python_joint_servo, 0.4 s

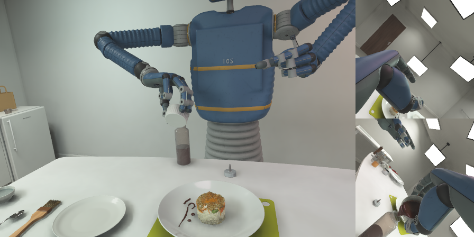R joints 93 62 63 123 -25 14 -91, 640 -134 225, 51 32 -80, 36 77 53, 80, tips 27 20 198, 42 126 200, 11 125 199, -18 68 90. L joints 126 45 9 140 -46 80 40, 602 198 393, 54 -83 -11, -83 -51 -21, 35, tips 27 -33 198, 27 -117 200, 11 -70 120, -18 -65 107. Torso joints 462. Camera 1528 185 447, -91 -33 -25, -32 95 -7
right.servo_j([1.618, 1.084, 1.092, 2.144, -0.431, 0.236, -1.582])
right.gripper.move(0.080)
right.move_thumb(0.027, 0.020, 0.198)
right.move_index(0.042, 0.126, 0.200)
right.move_middle(0.011, 0.125, 0.199)
right.move_ring(-0.018, 0.068, 0.090)
left.servo_j([2.202, 0.788, 0.160, 2.441, -0.811, 1.389, 0.706])
left.gripper.move(0.035)
left.move_thumb(0.027, -0.033, 0.198)
left.move_index(0.027, -0.117, 0.200)
left.move_middle(0.011, -0.070, 0.120)
left.move_ring(-0.018, -0.065, 0.107)
torso.move(0.462)

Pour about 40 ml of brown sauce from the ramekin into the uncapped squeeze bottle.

right.servo_j([1.503, 1.114, 1.192, 2.158, -0.533, 0.251, -1.591])
right.gripper.move(0.065)
right.move_thumb(0.028, 0.037, 0.196)
right.move_index(0.041, 0.118, 0.199)
right.move_middle(0.011, 0.117, 0.198)
left.servo_j([2.200, 0.788, 0.161, 2.441, -0.812, 1.390, 0.706])
left.gripper.move(0.034)
left.move_thumb(0.026, -0.032, 0.198)
left.move_index(0.027, -0.116, 0.200)
left.move_middle(0.011, -0.070, 0.119)
left.move_ring(-0.018, -0.065, 0.106)
